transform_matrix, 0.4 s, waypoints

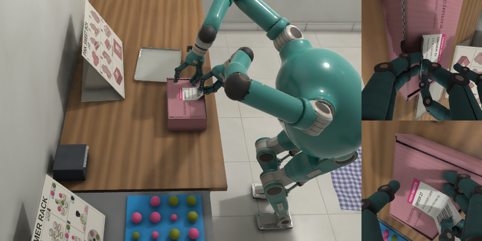R 550 -99 905, 35 16 -92, -85 -35 -39, 68, tips 0 -44 145, 12 42 146, -12 42 147. L 477 -49 904, 67 3 -74, 74 2 67, 0, tips 0 5 145, 12 -6 146, -12 -6 146. Base. Camera 628 1215 2094, -3 -67 -74, -100 2 3
right matrix: 0.383 -0.853 0.355 0.550 -0.924 -0.346 0.163 -0.099 -0.017 -0.390 -0.921 0.905; gripper: 0.068; thumb: 0.000 -0.044 0.145; index: 0.012 0.042 0.146; middle: -0.012 0.042 0.147
left matrix: -0.041 0.739 0.672 0.477 0.999 0.024 0.034 -0.049 0.009 0.673 -0.739 0.904; gripper: 0.000; thumb: 0.000 0.005 0.145; index: 0.012 -0.006 0.146; middle: -0.012 -0.006 0.146
base: 0.000 0.000 0.000

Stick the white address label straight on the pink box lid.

right matrix: 0.385 -0.851 0.358 0.551 -0.923 -0.345 0.172 -0.099 -0.023 -0.397 -0.918 0.898; gripper: 0.075; index: 0.012 0.049 0.147; middle: -0.012 0.047 0.147
left matrix: -0.041 0.738 0.673 0.483 0.999 0.024 0.034 -0.049 0.009 0.674 -0.739 0.912; thumb: 0.000 -0.016 0.132; index: 0.012 0.011 0.138; middle: -0.012 0.008 0.139
